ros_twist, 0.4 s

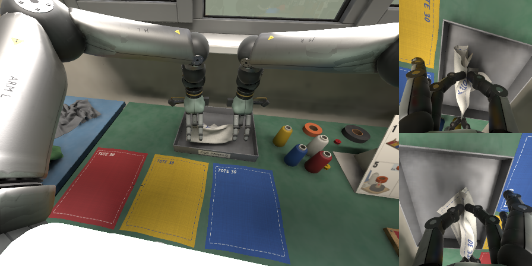R 603 -73 922, 0 -1 -100, -99 -17 1, 0, tips 0 -11 145, 23 77 145, 0 6 147, -23 77 145. L 573 106 926, -1 0 -100, 98 18 -1, 0, tips 0 12 144, 23 -85 143, 0 -6 144, -23 -78 145. Base. Camera 133 13 1372, 65 11 -75, 16 -99 0

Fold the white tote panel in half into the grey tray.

right_twist: {linear: {x: 0.039, y: 0.036, z: -0.041}, angular: {x: 0.00, y: 0.01, z: 0.37}}
right_gripper: {position: 0.000}
right_thumb: {thumb_x: 0.000, thumb_y: 0.000, thumb_z: 0.000}
right_index: {index_x: 0.000, index_y: 0.000, index_z: 0.000}
right_middle: {middle_x: 0.000, middle_y: 0.000, middle_z: 0.000}
right_ring: {ring_x: 0.000, ring_y: 0.000, ring_z: 0.000}
left_twist: {linear: {x: -0.011, y: 0.013, z: -0.023}, angular: {x: 0.00, y: 0.00, z: 0.35}}
left_gripper: {position: 0.000}
left_thumb: {thumb_x: 0.000, thumb_y: 0.000, thumb_z: 0.000}
left_index: {index_x: 0.000, index_y: 0.000, index_z: 0.000}
left_middle: {middle_x: 0.000, middle_y: 0.000, middle_z: 0.000}
left_ring: {ring_x: 0.000, ring_y: 0.000, ring_z: 0.000}
cmd_vel: {linear: {x: 0.000, y: 0.000}, angular: {z: 0.000}}
